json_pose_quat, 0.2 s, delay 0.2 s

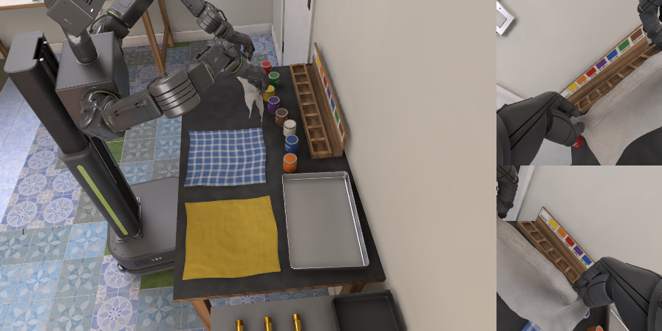R 560 -90 201, 8 0 -100, 100 0 8, 0, tips 10 48 98, 18 41 104, 3 54 106, -11 43 102, -24 44 92. L 559 95 198, 8 0 -100, -100 0 -8, 0, tips 13 -43 99, 18 -51 107, 2 -51 104, -11 -43 103, -24 -44 92. Base. Camera 352 -1023 998, 10 61 -79, 97 -23 -5
{"right": {"position": [0.560, -0.090, 0.201], "rotation": [0.030, 0.707, 0.706, 0.029], "gripper": 0.000, "thumb": [0.010, 0.048, 0.098], "index": [0.018, 0.041, 0.104], "middle": [0.003, 0.054, 0.106], "ring": [-0.011, 0.043, 0.102], "little": [-0.024, 0.044, 0.092]}, "left": {"position": [0.559, 0.095, 0.198], "rotation": [0.029, -0.707, 0.706, -0.026], "gripper": 0.000, "thumb": [0.013, -0.043, 0.099], "index": [0.018, -0.051, 0.107], "middle": [0.002, -0.051, 0.104], "ring": [-0.011, -0.043, 0.103], "little": [-0.024, -0.044, 0.092]}, "base": [0.000, 0.000, 0.000]}

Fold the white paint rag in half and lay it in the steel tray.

{"right": {"position": [0.560, -0.092, 0.201], "rotation": [0.030, 0.707, 0.706, 0.030], "thumb": [0.018, 0.071, 0.081], "index": [0.015, 0.021, 0.093], "middle": [0.004, 0.041, 0.099], "ring": [-0.011, 0.043, 0.103]}, "left": {"position": [0.559, 0.093, 0.198], "rotation": [0.029, -0.707, 0.706, -0.025], "thumb": [0.018, -0.067, 0.082], "index": [0.016, -0.023, 0.093], "middle": [0.004, -0.041, 0.100], "ring": [-0.011, -0.044, 0.103]}, "base": [-0.001, -0.118, -0.056]}
